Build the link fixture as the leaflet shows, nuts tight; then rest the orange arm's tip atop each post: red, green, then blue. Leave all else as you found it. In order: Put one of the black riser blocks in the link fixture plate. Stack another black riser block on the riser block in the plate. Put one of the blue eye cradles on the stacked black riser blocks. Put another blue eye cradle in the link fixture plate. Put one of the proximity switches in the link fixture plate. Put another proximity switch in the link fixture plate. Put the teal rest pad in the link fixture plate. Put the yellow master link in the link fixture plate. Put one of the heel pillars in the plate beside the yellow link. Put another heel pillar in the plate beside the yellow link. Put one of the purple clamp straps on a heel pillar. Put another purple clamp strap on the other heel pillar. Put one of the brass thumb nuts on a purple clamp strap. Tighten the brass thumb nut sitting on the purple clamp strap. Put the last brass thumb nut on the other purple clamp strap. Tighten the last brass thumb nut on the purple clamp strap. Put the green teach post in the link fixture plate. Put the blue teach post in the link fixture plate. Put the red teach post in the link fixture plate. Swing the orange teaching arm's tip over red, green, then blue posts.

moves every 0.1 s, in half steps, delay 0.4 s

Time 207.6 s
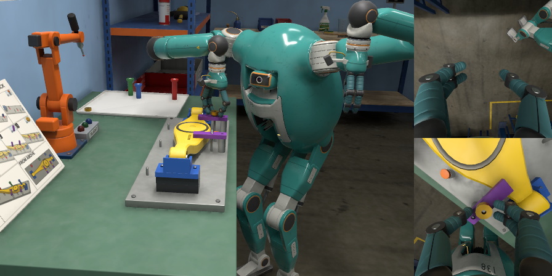C520 R512605615500600500432500574037t500473645i512526647m488527646e455558663 L600572528499600500515500599060t500539645i512462647m488462647e666532560

R500500500501610501500t500508496i500493497m500496498
R500502500501610501500t500511495i500491496m500495497
R501500501500608503500i500492497
R500500503499608501500t500509496m500496498
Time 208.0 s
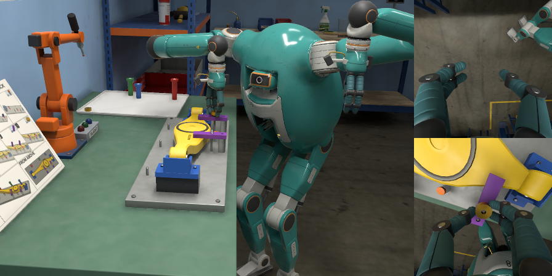C520 R512605615500600500475500597021t500480646i512519648m488518647e455557663 L600572528499600500515500599060t500539645i512462647m488462647e666532560

R501500501500608500500t500511496i500492497m500495498e497490503
R501498501500608500500t500513495i500491497m500494498
R503498503501610501500t500515494i500490496m500493498
R503498503501610501500
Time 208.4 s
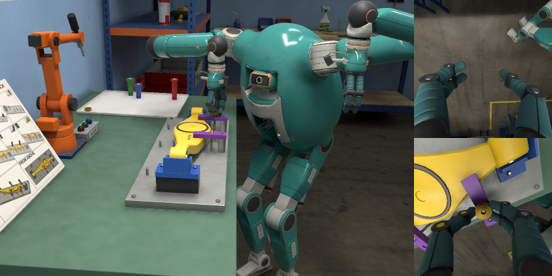C520 R511606615500600500555500583020t500481645i512518646m488517646e455557663 L600572528499600500515500599060t500539645i512462647m488462647e666532560

R503498503500608500500t500516494i500489496m500492498
R503498503499608501500
R504500501500610500500
R504500501500610500500e500490500
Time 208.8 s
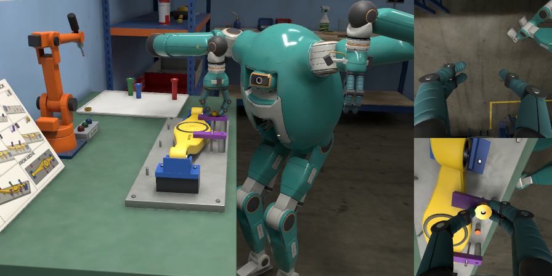C520 R511606615500600500599500515020t500480645i512517646m488517645e455555664 L600572528499600500515500599060t500539645i512462647m488462647e666533560

R504498501500610500500
R506498500500610500500
R506500500500608500500
R506500500500608500500
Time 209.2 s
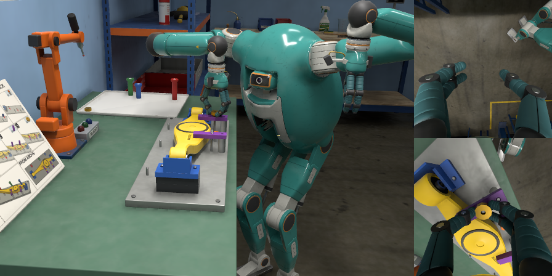C520 R511606615500600500578500437019t500481645i512517646m488516646e455554664 L600572528499600500515500599060t500539645i512462647m488462647e666533560

R506498500500608500500
R504498499500608500500e501490499
R504500499500610500500
R504500499499610501500
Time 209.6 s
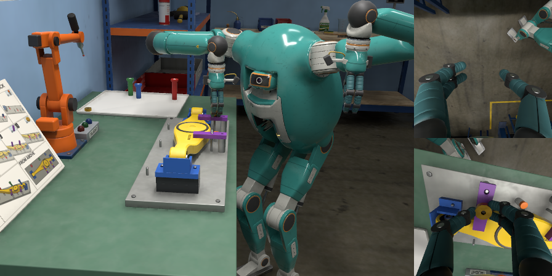C520 R511606615500600500506500400019t500481645i512517646m488517646e455553664 L600572528499600500515500599060t500539645i512462647m488462647e666533560

R503498497499610501500
R503500497500610500500
R501500496500610500500e501488499
R501500496500610500500
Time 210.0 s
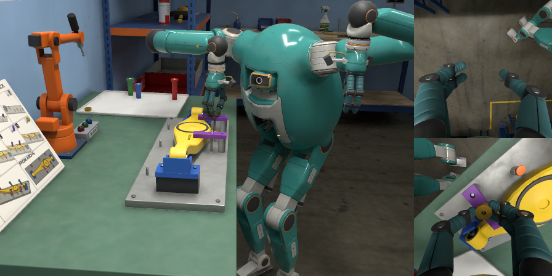C520 R511606615500600500430500428019t500481645i512518646m488517646e455551664 L600572528499600500515500599060t500539645i512462647m488462647e666533560

R500500497500602500500
R500500497500564500500i500488496m500490496
R501500499500522500500t500512495i500490497m500492497
R501500499500504500500t500511496i500491498m500493498
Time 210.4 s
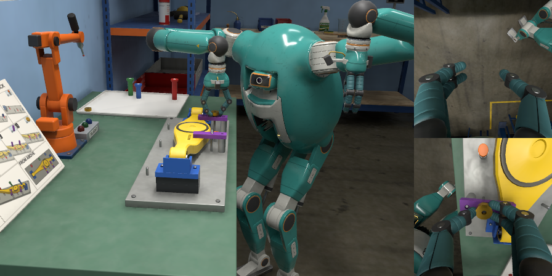C520 R512606615500600500400500503019t500482645i512518646m488517646e455550664 L600572529499600500515500599060t500539645i512462647m488462647e666533560

Rt500512495i500490497m500492497
Rt500510497i500492498m500493498
R500500500500494500500t500503499i500497499m500498499
R500500500500482500500t500499500i500501500m500501500
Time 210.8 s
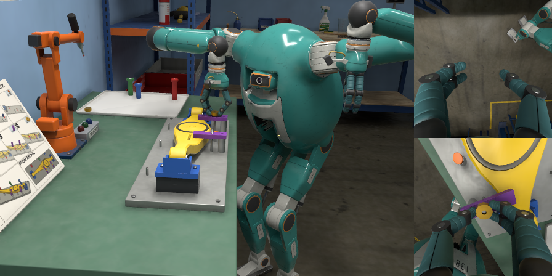C520 R512606615500600500409500541019t500482645i512518646m488518646e455549664 L600572528499600500515500599060t500539645i512462647m488462647e666533560

R500500500500446500500t500498500i500502500m500502500
R500500500499410499500t500497500i500503500m500503500
R500500500500394497500t500496500i500504500m500504500
R500500500501390499500t500494500i500506500m500506500e501502499
R500500500500390500500t500495500
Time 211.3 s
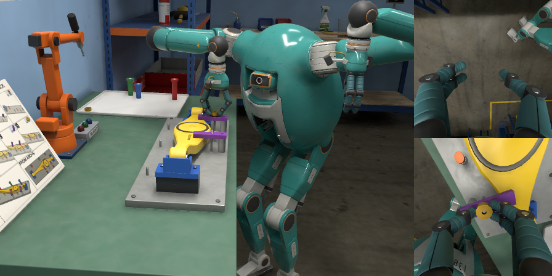C520 R512606615500600500406500535021t500481645i512519647m488519646e455549664 L600572528499600500515500599060t500539645i512462647m488462647e666533560

R500500500500390500500i500503500
R501502501501390499500t500498500
R500500500500392497500
R500500500499392499500
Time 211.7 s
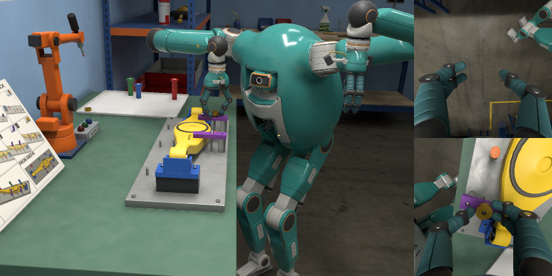C520 R512606615500600500408500462030t500476645i512524647m488523646e455550664 L600572528499600500515500599060t500539645i512462647m488462647e666533560

R499500501500392500500e500500500
R499500501500392500500
R500500500501390499500
R500500500501390499500
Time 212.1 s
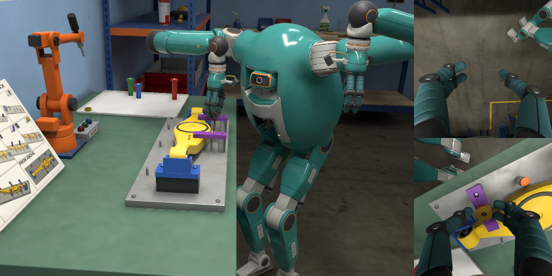C520 R512606615500600500466500406037t500473645i512526647m488526647e455552664 L600572528499600500515500599060t500539645i512462647m488462647e666533560

R500500500499392499500
R501502504501390499500i500494499
R503502511503388500500i500489498e500502500
R507504521506384500500i500484497e499500501
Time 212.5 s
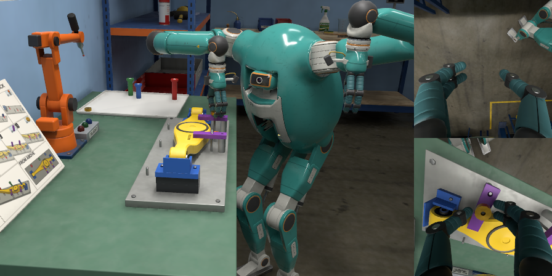C520 R512606615500600500547500412038t500472645i512527647m488527647e455553664 L600572528499600500515500599060t500539645i512462647m488462647e666533560

R508504535508382500500i500480496
R502498510499500501500t500496500i500482496m500504500 B500500500
Ri500483495
Ri500484495
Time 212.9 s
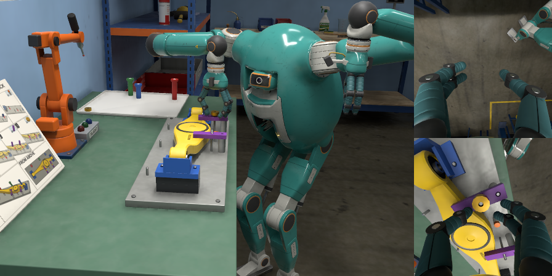C520 R510605610500600496596499471044t500472645i512540649m488527647e455554663 L600573527499600501515499599060t500539645i512462647m488462647e666533560

Ri500502500
Ri500508502
R500496500t500504500i500505503m500496500
R500482500i500499501m500497499
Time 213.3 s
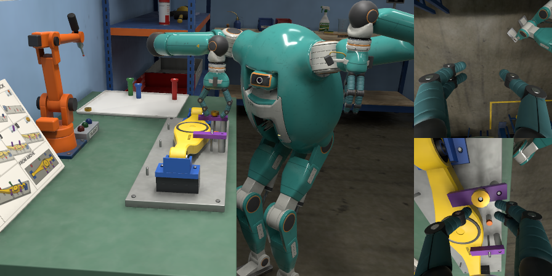C520 R511605610499600493599500486040t500470645i512525645m488529647e455554663 L600572529499600500515500599060t500539645i512462647m488462647e666533560

R500470500500498500500t500503500i500499501m500497500
R500480500501488499500t500504499i500497499m500496499
R499494501501474499500t500501500i500501500m500499500
R499500504500454500500
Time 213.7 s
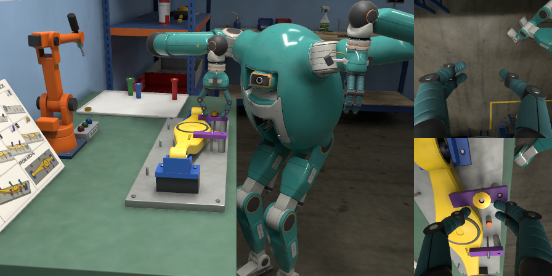C520 R511605610499600494599500488043t500469645i512528646m488530647e455554663 L600572528499600500515500599060t500539645i512462647m488462647e666533560

R500500506501434501500t500499501m500501501
R500500506501422501500
R500500506500418500500
R499500507500418500500
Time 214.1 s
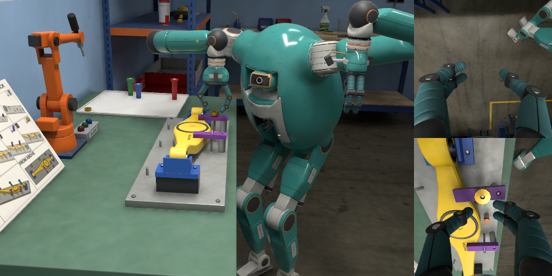C520 R511601610500600495600500498035t500474645i512525646m488526646e455552663 L600572528499600500515500599060t500539645i512462647m488462647e666533560

R500500506501418501500
R502500507500418503500e500498500
R502500507501418501500
R500500506501418501500
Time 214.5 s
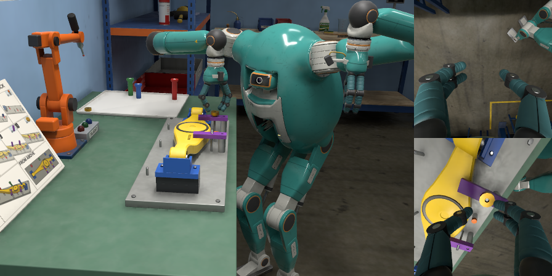C520 R511601611502600496586501552037t500473646i512526646m488527647e455554664 L600572528499600500515500599060t500539645i512462647m488462647e666533560

R500500506501418501500
R500500506501418501500
R502500507501418501500
R502500507500420500500
